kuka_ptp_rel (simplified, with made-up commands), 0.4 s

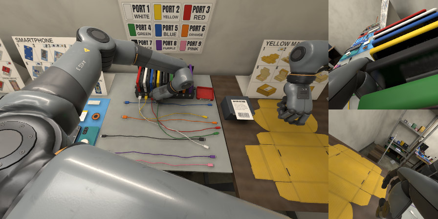R joints 106 68 -128 79 -59 99 5, 484 -346 166, 3 -8 -100, -98 -21 -1, 13, tips 17 26 108, 26 67 109, 6 44 75, -13 40 67. L joints 82 39 -102 76 -98 98 -2, 517 187 16, 17 14 -98, 49 -87 -4, 1, tips 14 -36 107, 25 -61 109, 6 -45 63, -14 -43 56. Torso joints 640. Base. Head 18 58. Camera 114 21 581, 51 17 -84, 31 -95 0

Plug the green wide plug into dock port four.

R: PTP_REL {A1 0.16, A2 0.31, A3 -0.04, A4 0.39, A5 -0.11, A6 -0.06, A7 0.11}
R: GRIP(13.0)
L: PTP_REL {A1 0.10, A2 0.29, A3 0.03, A4 1.18, A5 0.07, A6 0.17, A7 0.91}
L: GRIP(2.7)
L: SET_thumb({thumb_x -6.2, thumb_y 19.7, thumb_z 10.0})
L: SET_index({index_x 2.0, index_y -19.1, index_z 11.2})
